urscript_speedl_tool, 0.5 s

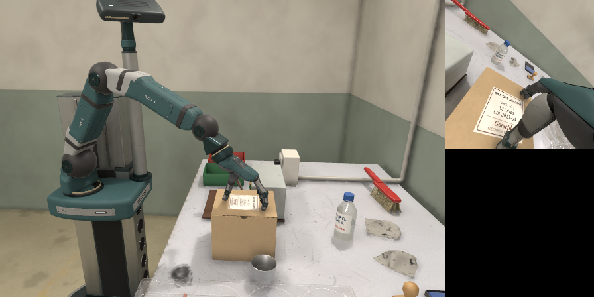R 62 418 784, 0 100 0, 92 0 -40, 96, tips 15 -12 123, 21 106 124, 4 106 125. Camera 582, 0 32 95, 100 0 0

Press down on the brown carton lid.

speedl(in_tool([0.000, 0.000, 0.008, 0.00, 0.00, 0.00]), a=5)
rq_move(0)
set_thumb([0.000, 0.000, 0.000])
set_index([0.000, 0.000, 0.000])
set_middle([0.000, 0.000, 0.000])
